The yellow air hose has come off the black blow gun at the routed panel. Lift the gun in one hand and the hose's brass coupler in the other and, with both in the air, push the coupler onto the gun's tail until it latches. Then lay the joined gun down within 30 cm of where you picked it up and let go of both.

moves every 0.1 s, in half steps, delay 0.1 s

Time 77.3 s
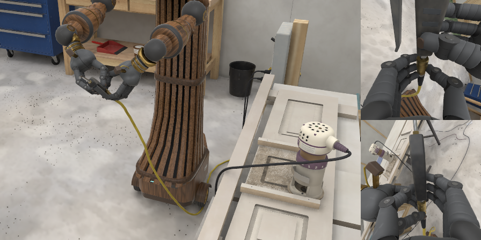C528 R435641582554555437419553477017t500481644i523517646m500516646r477516646e425597701 L442653594429570503448444565013t500518644i523488645m500487646r477490646e518599669

L498474483498496503500
hold
hold
hold
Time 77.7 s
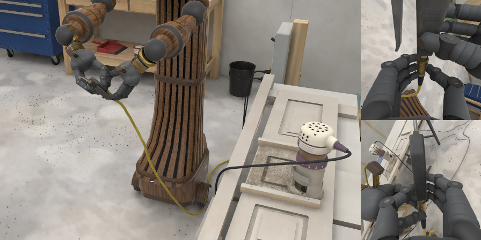C528 R435641582554555437419554477017t500481644i523517646m500516646r477516646e425597702 L442653594428570503448444564013t500518644i523488645m500487646r477490646e518600670

hold
L497474482
hold
R505524519 L498470480
R506526522506496501500 L497466477495498504500
R507528525 L497464477
R506532526 L498464476495496504500
hold
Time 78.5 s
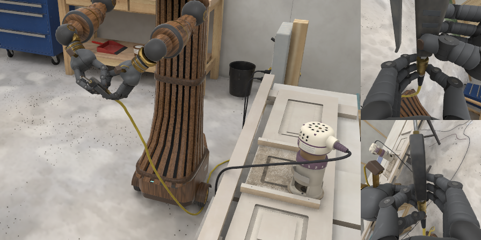C528 R436641582555555437419553476017t500481644i523517646m500516646r477516646e425597701 L442652594428570504448443564014t500518644i523488646m500487646r477490646e519599669

R505530524
R503526518 L496472479
R501520514503498502500 L496480484496498502500
R499514509502500501500 L495488488
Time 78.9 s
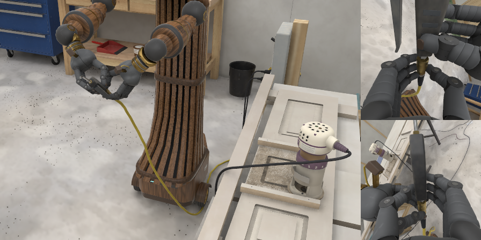C528 R436641582555555437419553476017t500481644i523517646m500516646r477516646e425597701 L442653594428569503448444564014t500518644i523488646m500487646r477490646e519600670

R498508503 L497494494497500501500
R497502501500500500500 L500498500500500500500
R498496496 L500500504
R498494496 L501502505
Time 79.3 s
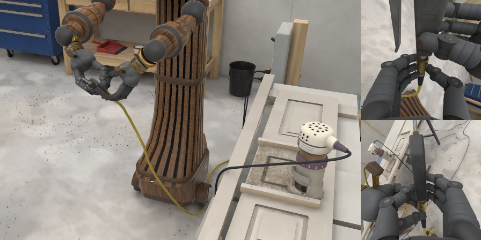C528 R435642582554555437419553477017t500481644i523517646m500516646r477516646e425596701 L441653594428570503448444565013t500518643i523487646m500487646r477490646e518599669

hold
hold
hold
hold
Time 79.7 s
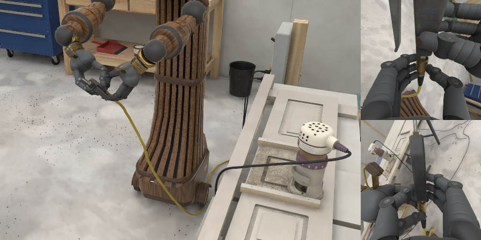C528 R435642582554556437419553477017t500481644i523517646m500516646r477516646e425596700 L441653594428569503448444565013t500518643i523487646m500487646r477490646e518599670

hold
hold
hold
hold
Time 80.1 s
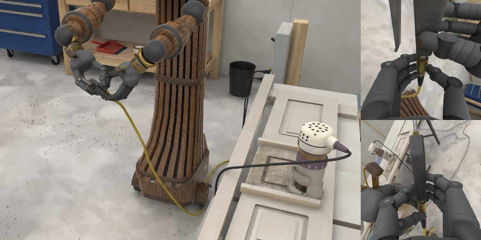C528 R435642582554556437419553477017t500481644i523517646m500516646r477516646e425596700 L441653594428570503448444565013t500518643i523487646m500487646r477490646e518599670

R498496499t500524488i500487495m500487495r500487495 L501500503
R499496502500500500500t500506498i500497499m500497499r500497499 L502498501
R498496503t500499500i500501500m500501500r500501500
Rt500498500i500502500m500502500r500502500
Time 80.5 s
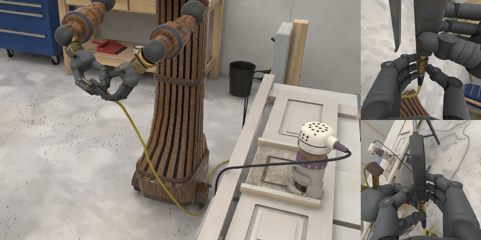C528 R435642582554556437419554477019t500480645i523517646m500517646r477517646e425596701 L441653594428570503448444565013t500518643i523487646m500487646r477490646e518599669

R498496503t500497500i500503500m500503500r500503500
R498494503t500495500i500506500m500506500r500506500
R495494509t500488500i500511500m500511500r500511500 L500496500
R492490514t500491500 L500498500
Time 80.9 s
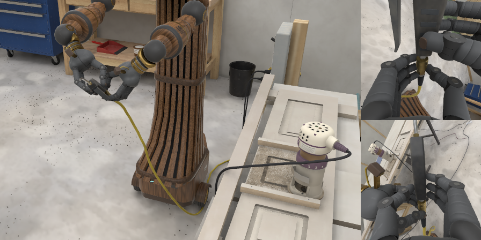C528 R434641582554556437419553477026t500477645i523520647m500520647r477520647e425596701 L442654594428570503448444565013t500517643i523487646m500487646r477490646e518599669

R485482522t500494500 L504504500
R477476528 L512510500
R470470536 L527518502
R468466539 L543522506500498496500
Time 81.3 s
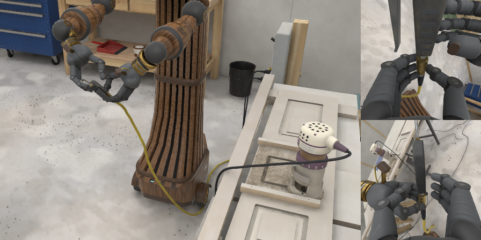C528 R430637587554556437419553477043t500469645i523530647m500530647r477530647e423602707 L443656593428570503448444565013t500517643i523487646m500487646r477490646e520600669

R470468536 L562520513501498494500
R475470532 L574512520502498492500
R484478523 L585506528503496488500
R489488515 L592498532504496486500
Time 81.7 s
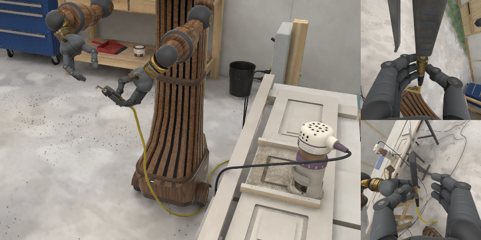C528 R424631595554556437419553477044t500468645i523530647m500530647r477530647e420606713 L458660597432574503444446563013t500517643i523487646m500487646r477490646e529608676

R496492507 L596494534505496484500
R499496502 L594494533505496484500
L593496535505496484500
L596494534505496484500
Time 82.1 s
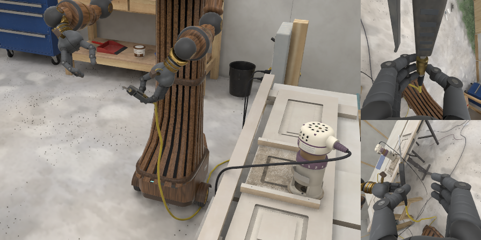C528 R423630596554556437419554477044t500468645i523530647m500530647r477530647e420606713 L479660604442581503436452560013t500517643i523487646m500487646r477490646e542616685

L596494534505496484500
L595494536505496487500
L593496535505496487500
L594496533505496484500
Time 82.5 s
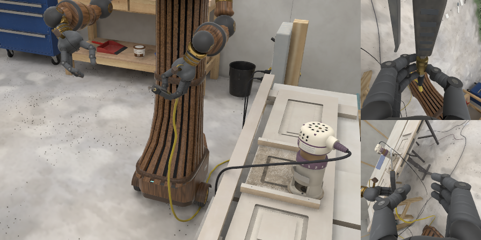C528 R423630596554556437419554477044t500468645i523530647m500530647r477530647e420606713 L500659612451587503428458556013t500517643i523487646m500487646r477490646e557618691

L594496533505496484500
L594494533505496484500
L595494536505496484500
L593494535505496484500
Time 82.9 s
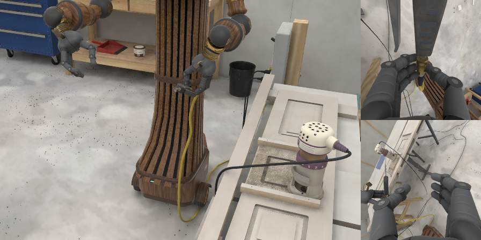C528 R423630596554556437419554477044t500468645i523530647m500530647r477530647e420606713 L521658619462593505422466552013t500517643i523487646m500487646r477490646e575616697

L594496533505498484500
L594496533504498486500
L594496533504496486500
L594494533505496484500
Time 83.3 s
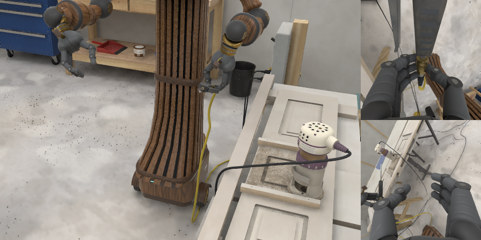C528 R423630596554556437419554477044t500468645i523530647m500530647r477530647e420606713 L542658627473596507417474549013t500517643i523487646m500487646r477490646e595608702

L595494536505496484500
L593496535504496486500
L594498529505496484500
L594500522505496484500
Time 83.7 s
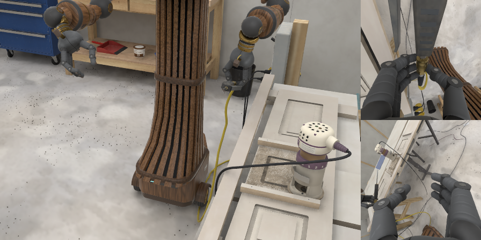C528 R423629596554556437419553477044t500468645i523530647m500530647r477530647e420606713 L564657634485598509413483546013t500517643i523487646m500487646r477490646e615592705

L592508512505496484500
L594514501505496484500
L594518489505496484500t500469482i500516492r500519491
L593522482503496483500
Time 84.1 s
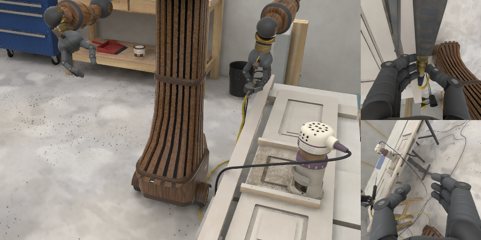C528 R423629596554556437419553477044t500468645i523530647m500530647r477530647e420606713 L585660636497599512410492542013t500517643i523487646m500487646r477490646e623581704

L594524480503496483500
L592524481505496484500
L581522484504496486500
L568518486501498487500
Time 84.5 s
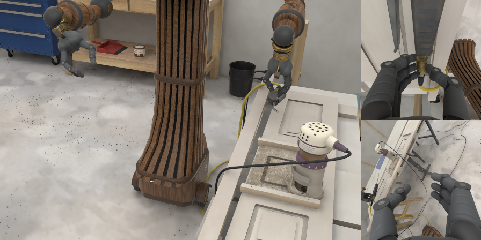C528 R423629596554556437419553477044t500468645i523530647m500530647r477530647e420606713 L606666632508598516408501539013t500517643i523487646m500486646r477490646e621584702

L550512490501498491500
L532506493501500494500
L515502497499502495500
L504498500
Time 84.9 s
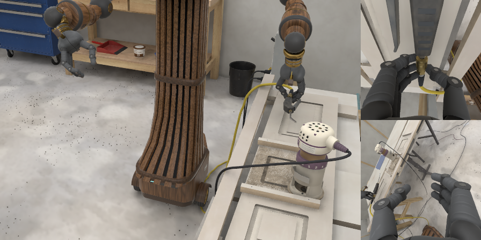C528 R423630596554556437419553477044t500468645i523530647m500530647r477530647e420606713 L616669630513598517407506537013t500517643i523486646m500486646r477490646e619586701

hold
hold
L500498500
hold
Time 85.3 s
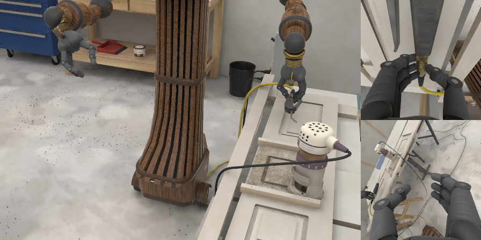C528 R423630596554556437419553477044t500468645i523530647m500530647r477530647e420606713 L616669630514598517408507537013t500517643i523486646m500486646r477490646e619585701

hold
hold
hold
hold
